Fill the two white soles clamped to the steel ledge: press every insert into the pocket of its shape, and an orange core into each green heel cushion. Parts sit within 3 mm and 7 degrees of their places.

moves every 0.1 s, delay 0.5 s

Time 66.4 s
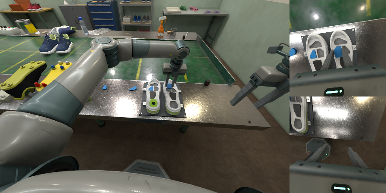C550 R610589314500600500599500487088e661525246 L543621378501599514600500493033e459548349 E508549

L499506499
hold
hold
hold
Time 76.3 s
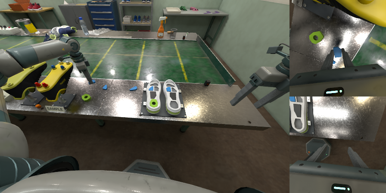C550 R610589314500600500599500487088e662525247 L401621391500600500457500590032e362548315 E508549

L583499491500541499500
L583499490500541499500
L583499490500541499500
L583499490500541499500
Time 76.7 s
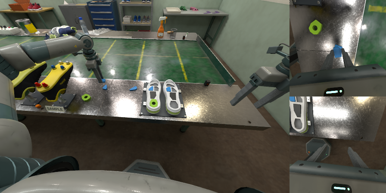C550 R610589314500600500599500486088e662525247 L426618388500600500499500600032e372547325 E508549

L583499491500541499500e562498529
L582499491500541499500e564498526
L582499490500541500500
L582499490500541500500
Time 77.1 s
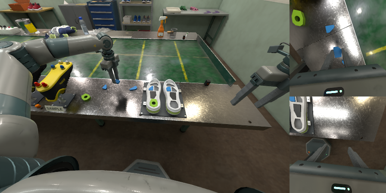C550 R610589314500600500599500486088e662525246 L454618386499600500545500589032e388546336 E508549

L581499490500541499500
L578499491500539499500
L568500492501534499500
L556501493501528499500
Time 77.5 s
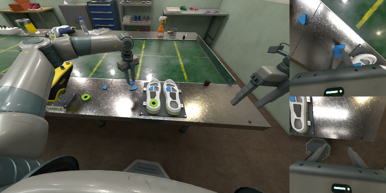C550 R610589314500600500599500487088e662525246 L481618383500600500581500559032e408545345 E508549

L538505495501520499500
L522507497500512499500
L509506498
hold
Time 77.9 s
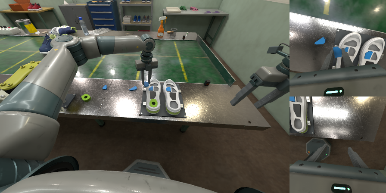C550 R610589314500600500599500486088e662525246 L508618381499600499599501516032e431547350 E508549

hold
hold
L499499499501500500500
hold
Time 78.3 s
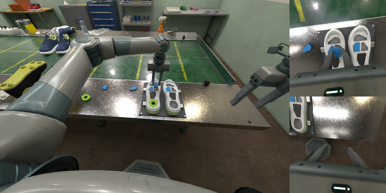C550 R610589314500600500599500487088e661525246 L521620379500600499600500494032e441548351 E508549

hold
hold
hold
hold
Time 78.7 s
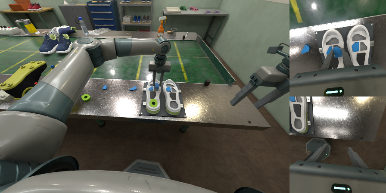C550 R610589314500600500599500487088e662525246 L521621379500600500600500493032e441549351 E508549

L497499500
hold
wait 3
L499503499
L498508499500501500500
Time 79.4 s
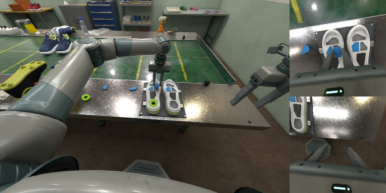C550 R610589314500600500599500486088e662525246 L521621379500600500600500493032e440548351 E508549

L498512499
L498513499
L499511499
L499508499
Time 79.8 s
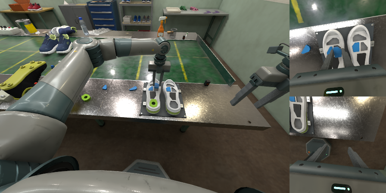C550 R610589314500600500599500487088e662525246 L521621380500600500600500493032e440549351 E508549

L499507499
L499506499
L499504499
hold
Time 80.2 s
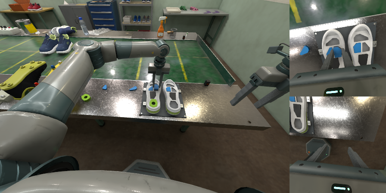C550 R610589314500600500599500486088e662525246 L521625379500600500600500492032e440551351 E508549

hold
L499500499
L499499499500500500510
L499499499500500500507
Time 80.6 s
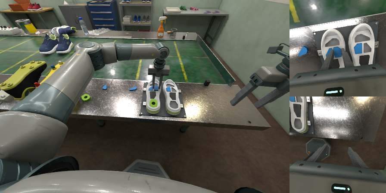C550 R610589314500600500599500487088e662525246 L521627380500600500600500492032e441552351 E508549

hold
hold
hold
L499493499
L498489499
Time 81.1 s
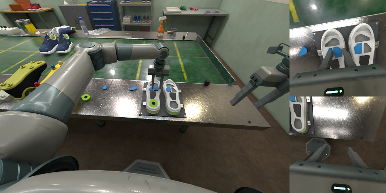C550 R610589314500600500599500486088e662525246 L521628379500600500600500492039e441552351 E508549

L498489497
L497493495
hold
hold
hold
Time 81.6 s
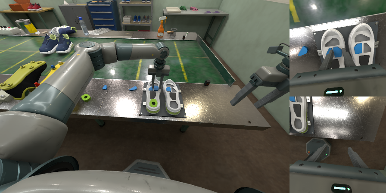C550 R610589314500600500599500487088e662525246 L521626379500600500600500492039e441552351 E508549

L499499499500500500460
hold
hold
hold
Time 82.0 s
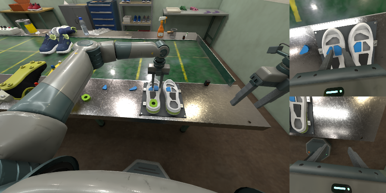C550 R610589314500600500599500486088e662525246 L520625378500600500600500492039e440551351 E508549

hold
L499503499
L499507499
L499510498
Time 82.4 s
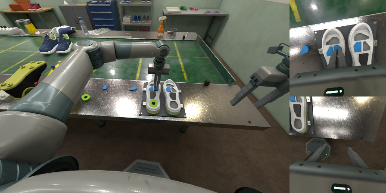C550 R610589314500600500599500486088e662525246 L520625378500600500600500492000e440551351 E508549

L499512499
L499513499
L499515499
L499516499
L499520499
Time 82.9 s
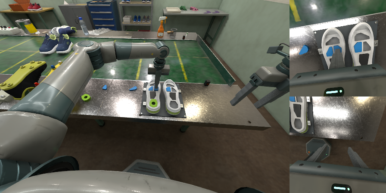C550 R610589314500600500599500486088e662525246 L520626378500600500600500492000e440552351 E508549

L499521499
hold
hold
L498509499
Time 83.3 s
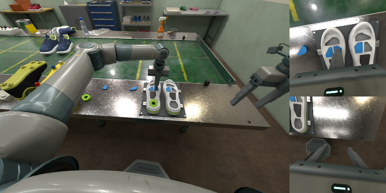C550 R610589314500600500599500487088e662525247 L521628379500600500600500492000e440553351 E508549

L498498499
L498491499
L496486499
L488482499500501499500
